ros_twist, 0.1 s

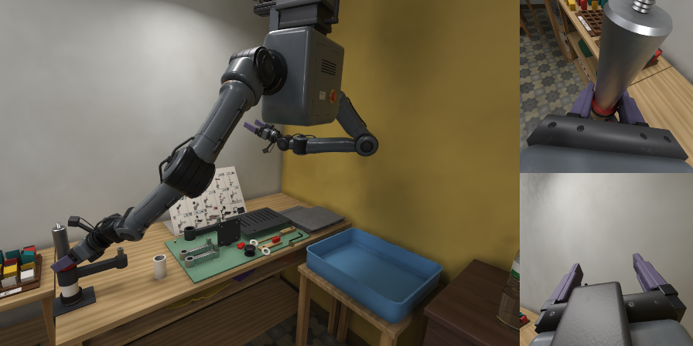R 376 -236 1286, 92 8 39, 6 -100 6, 94. L 475 614 907, 68 48 -55, 58 -82 0, 45. Base. Camera -407 881 1394, 53 -81 -26, -83 -55 2

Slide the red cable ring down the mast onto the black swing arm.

right_twist: {linear: {x: 0.000, y: 0.000, z: 0.000}, angular: {x: 0.00, y: 0.00, z: 0.00}}
right_gripper: {position: 0.094}
left_twist: {linear: {x: 0.000, y: 0.000, z: 0.000}, angular: {x: 0.00, y: 0.00, z: 0.00}}
left_gripper: {position: 0.060}
cmd_vel: {linear: {x: 0.000, y: 0.000}, angular: {z: 0.00}}
